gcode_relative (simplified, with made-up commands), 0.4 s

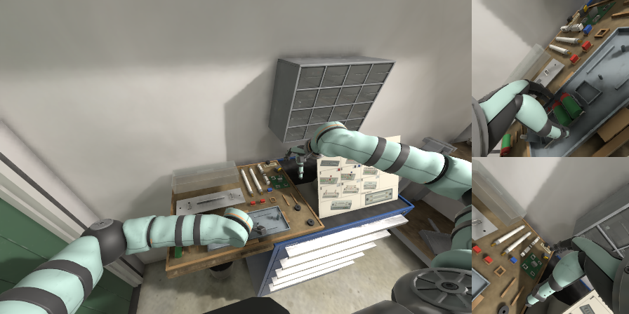R 449 -337 1187, 0 0 -100, 100 0 0, 81, tips 13 -10 103, 20 89 104, 5 90 105. L 368 -84 1025, 1 0 -100, -100 1 -1, 60, tips 13 -3 105, 20 -75 105, 6 -75 105. Base. Head -14 38. Camera 78 -24 1580, 76 -19 -62, -24 -97 0

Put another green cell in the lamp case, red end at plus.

T2 G91 G1 X-8.9 Y73.3 Z16.1 A0.0 B0.2 C0.2 S60.3
